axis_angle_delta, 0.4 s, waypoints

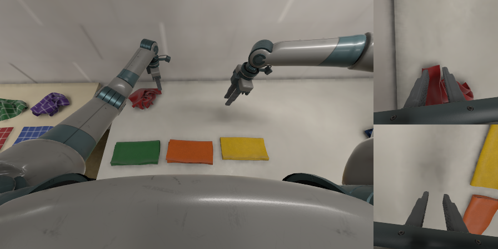R 552 -215 1004, 1 17 -98, -100 1 -1, 34. L 754 182 894, 0 0 -100, -97 -25 0, 33. Base. Head 0 62. Camera 122 -1 1547, 47 0 -88, 0 -100 0

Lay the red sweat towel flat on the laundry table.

right position: 0.0 0.0 0.0
left position: 0.0 0.6 -5.0; rotation: 0.92 -0.40 -0.02 0.6; gripper: 3.0
base: 0.0 0.0 0.0
